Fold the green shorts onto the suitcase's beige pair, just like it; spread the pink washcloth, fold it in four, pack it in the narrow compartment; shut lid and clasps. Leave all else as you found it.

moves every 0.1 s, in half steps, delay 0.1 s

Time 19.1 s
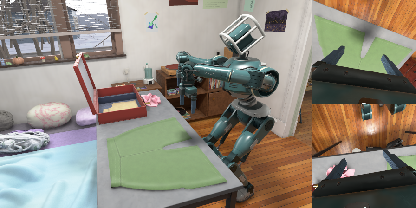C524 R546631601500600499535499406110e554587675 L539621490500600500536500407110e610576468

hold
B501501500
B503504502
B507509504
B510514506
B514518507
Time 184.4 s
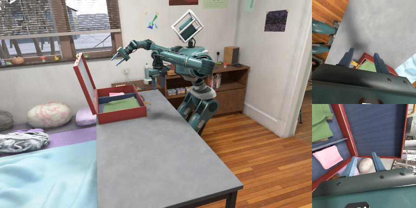C524 R412586654421558477445418484045e479565737 L502611551500600500419500441059e568571521

R500456500e500458500 L500456500e500458500
R500462500e500460500 L500460500e500460500
R500462500e500460500 L500462500e500460500
R500460500e500460500 L500460500e500458500
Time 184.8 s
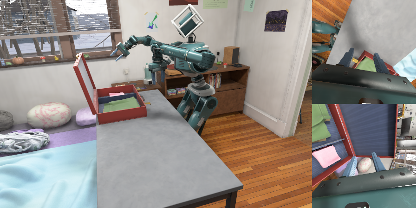C524 R412577654421558477445418484045e479556737 L502602551500600500419500441059e568562521

R500458500e500460500 L500460500e500458500
R500460500e500460500 L500460500e500460500
R500460500e500460500 L500460500e500460500
R500460500e500460500 L500460500e500460500
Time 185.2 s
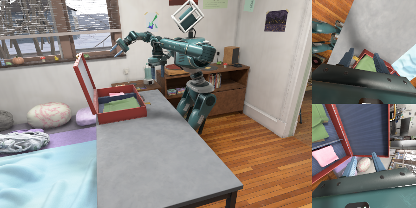C524 R412569654421557477445418484045e479548737 L502594551500600500419500441059e568554521

R500462500e500460500 L500462500e500462500
R500466500e500462500 L500466500e500462500
R500476500e499468503 L500476500e502466499
R500488500e499482503 L500488500
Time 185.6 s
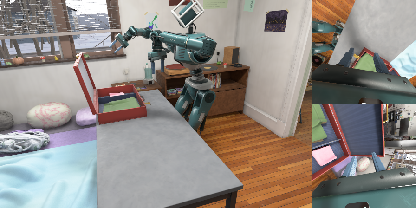C524 R412560654421557477445418484045e479539737 L502586551500600500419500441059e568545521

hold
L500500500
hold
hold
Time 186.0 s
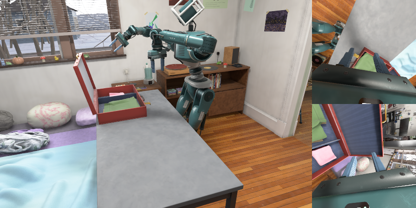C524 R412559654421558477445418484045e479537737 L502584551500600500419500441059e568543521

hold
B500500506
B500500520
B500500537
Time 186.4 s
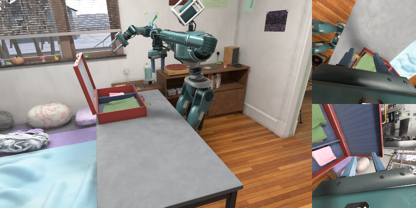C524 R412559652422558476445418484045e479537737 L503584551500600500420500440059e569543520

B500500552
B500500562
B500500567
B500500566
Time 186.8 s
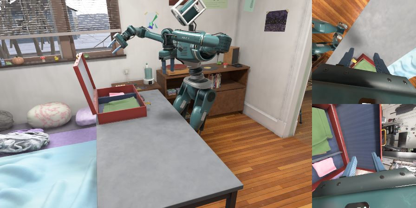C524 R414559630426558466448418476045e468537722 L517584542500600500429500430059e588543521

B500500560
B500500549
B500500534
B500500516
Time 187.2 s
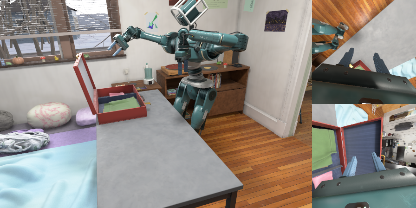C524 R421559600433558453453418467045e458537702 L540584533500600500444500417059e611543526

hold
hold
hold
hold
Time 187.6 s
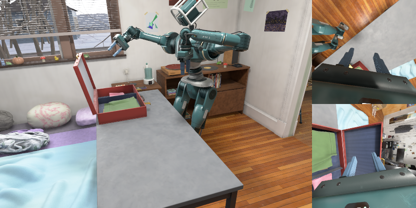C524 R422559598434558452454418466045e456537699 L541584533500600500445500417059e615543527

R469498506497506506496
R437496515495512512493
R422496521494516513500
R423492518492516514497
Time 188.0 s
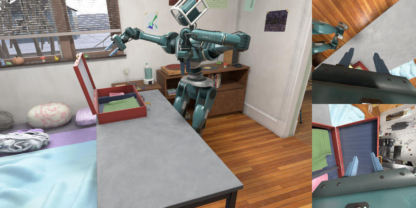C524 R413558600428553454456415471038e456538700 L542584532500600500445500417059e615543527

R425492517493516516500
R425494517493516516497
R425494517493516516500
R426494519495516515497
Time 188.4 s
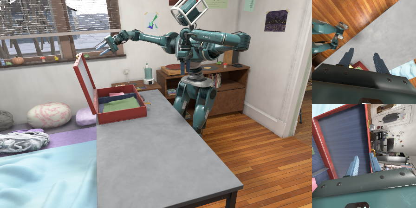C524 R397557604418542461463409481032e455541699 L542584532500600500445500417059e615543527

R428494518495516515500
R425494517493516516497
R425494517493514516500e498506480
R431494516494514513500
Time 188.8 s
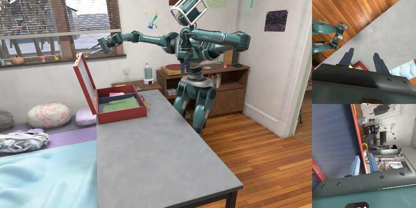C524 R381556608410531469471405489026e455544696 L542584532500600500445500417059e615543527

R458494510496510509500
R486498503
hold
hold
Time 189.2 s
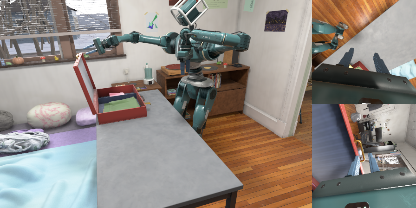C524 R373555609407526474475403493026e454544692 L542584532500600500445500417059e615543527

hold
R483508498500500500497
R466516496
R459520493500500500496
R463518491
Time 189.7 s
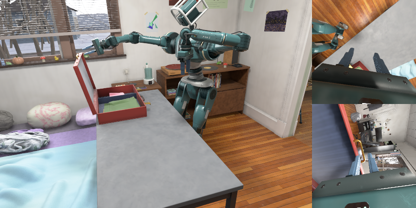C524 R371556609407526474475403493023e454545691 L542584533500600500445500417059e615543527

R466514492
R467512491
R470512492
R472510491
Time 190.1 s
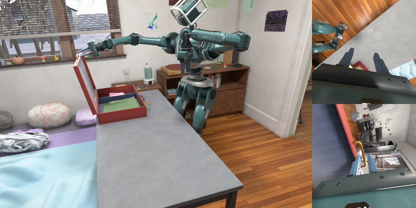C524 R362560607407526474475403493021e454548684 L542584532500600500445500417059e615543527

R473506493
R475504493
R485502495
hold
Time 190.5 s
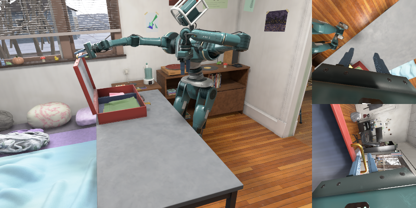C524 R356562606407526474475403493021e455550678 L542584532500600500445500417059e615543527

R500500500
hold
R500500500500500500494
hold
R498500501500500500494
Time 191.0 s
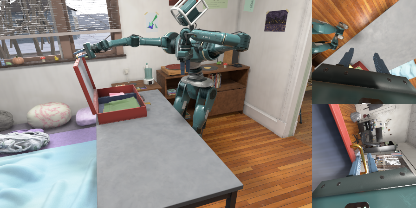C524 R356562605407526474475403493018e455550677 L542584532500600500445500417059e615543527

R498500501500500500495
R500500500500500500496
R500498500500500500497
hold
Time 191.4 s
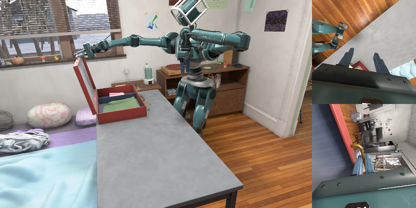C524 R355562605407526474475403493008e455550677 L542584532500600500445500417059e615543527

R500498500500500500497
hold
hold
R511496503503498501500
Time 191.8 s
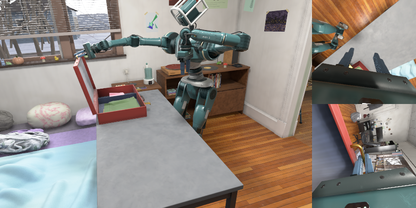C524 R355562605407526474474404494008e455550677 L542584532500600500445500417059e615543527

R525492507503498498500
R544490512
R555490515504500495500
R564492519506500494500
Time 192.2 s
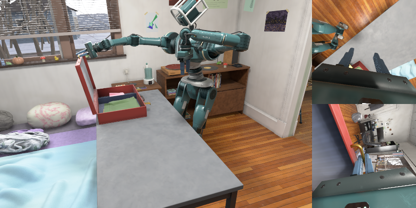C524 R360561607408528473473404494008e454548683 L541584532500600500445500417059e615543527

R569494520505500493500
R575494522505500493500
R573498523507500492500
R572502521508500493500e505484536
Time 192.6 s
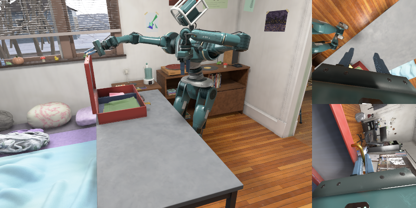C524 R375560611410533473468406492008e454546695 L541584532500600500445500417059e615543527

R572504521506502494500e505484534
R572508521505502493500
R570510522505500493500
R570514522505500493500
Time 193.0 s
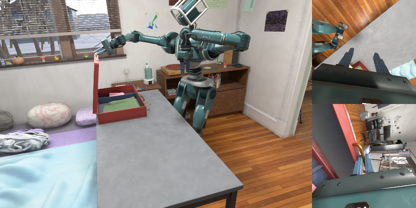C524 R390562615411538474463408491008e455544703 L541584532500600500445500417059e615543527

R570518522507500492500
R570520522507500492500
R567524521505500493500
R562524520506500494500
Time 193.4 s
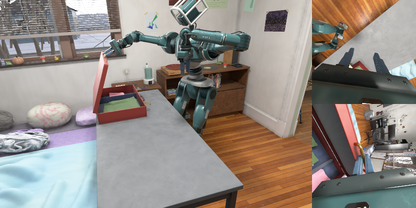C524 R405566619414544474457410489008e456544708 L541584532500600500445500417059e615543527

R555524519506500494500
R541520516504502495500e503494505
R530514513504502495500
R517508509
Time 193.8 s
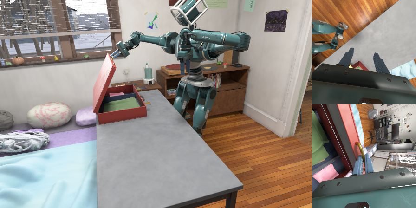C524 R415571622416548475454412488008e456545711 L541584532500600500445500417059e615543527

hold
hold
hold
R514508508503500498500
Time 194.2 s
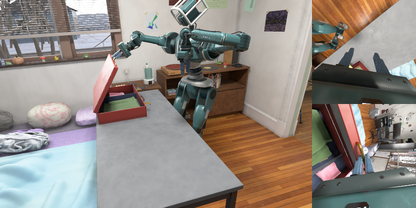C524 R418572623417549475452413487008e457545711 L542584532500600500445500417059e615543527

R530518513
R547530517504500495500
R555538519505502493500
R558546520506502490500
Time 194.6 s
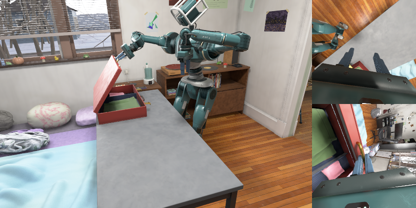C524 R425577625418552475450414486008e457546712 L541584532500600500445500417059e615543527

R558548520504500491500
R555552519505500493500
R552554519505500493500
R549558518506500490500
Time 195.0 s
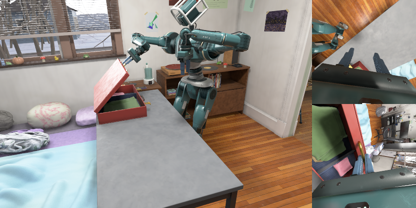C524 R437587628421556476446417485008e456549712 L542584532500600500445500417059e615543527

R549560518506500490500
R545564518506502490500e496516484
R541566516506502490500
R538566515506500490500
